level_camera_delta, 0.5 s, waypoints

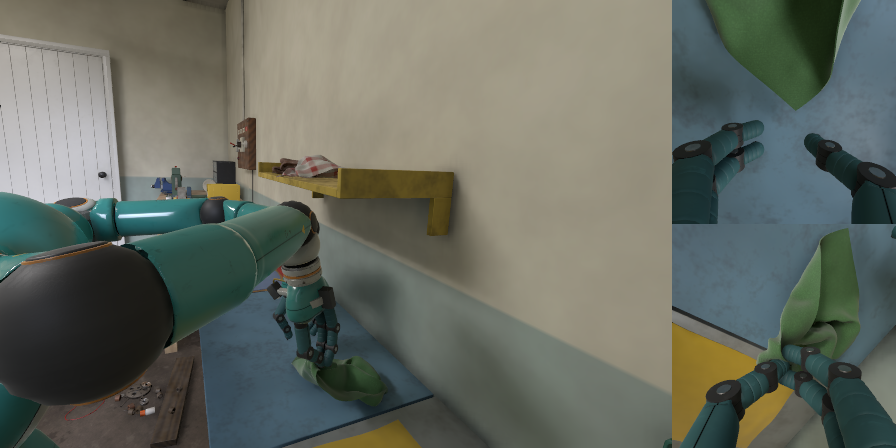R -11 321 495, 22 97 9, 48 -19 86, 0, tips 0 -3 146, 12 7 148, -12 -1 145. L -66 376 684, 0 100 -1, -85 0 -52, 38, tips 0 28 145, 12 -27 147, -12 -27 147. Base. Camera 427, 1 18 98, 100 -4 0

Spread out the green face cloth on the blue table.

R500500500500500500501t500514492i500486493m500493497 L500533441500488500501t500500500i500500500m500500500
